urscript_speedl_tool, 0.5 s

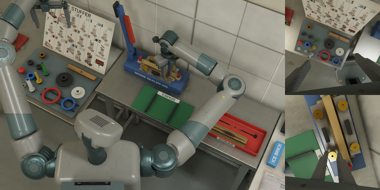R 94 1532 1084, 0 100 0, 84 0 54, 24. L -416 1255 1167, 0 100 0, 100 0 0, 128. Base. Camera 2447, -1 85 53, 100 2 0

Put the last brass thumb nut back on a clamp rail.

speedl(in_tool([0.000, 0.000, 0.014, 0.00, 0.00, 0.00]), a=5) # right
rq_move(223) # right
speedl(in_tool([0.000, 0.000, 0.000, 0.00, 0.00, 0.00]), a=5) # left
rq_move(0) # left
set_base([0.000, 0.000, 0.000])
